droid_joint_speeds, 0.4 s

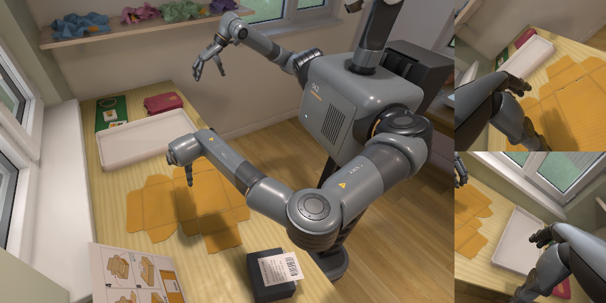R joints -30 61 56 135 79 -87 13, 377 -475 324, 0 0 -100, 100 0 0, 96, tips 17 -13 122, 29 106 123, 6 107 125, -18 107 121. L joints 74 38 -73 95 86 -48 -11, 571 -86 172, 5 -1 -100, -18 98 -2, 96, tips 17 13 122, 29 -106 123, 6 -107 125, -18 -107 121. Torso joints 681. Base. Camera 565 489 783, -19 -70 -69, -96 28 -2

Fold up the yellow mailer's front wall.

[0.00, 0.00, 0.00, 0.00, 0.00, 0.00, 0.00, 0.00, 0.000, 0.000, 0.000, 0.000, 0.000, 0.000, 0.000, -0.004, 0.000, 0.000, 0.000, 0.000, -0.01, 0.00, 0.01, -0.01, 0.06, -0.04, 0.00, 0.00, 0.000, 0.000, 0.000, 0.000, 0.000, 0.000, 0.000, 0.000, 0.000, 0.000, 0.000, 0.000, 0.000, 0.000, 0.000, 0.000]
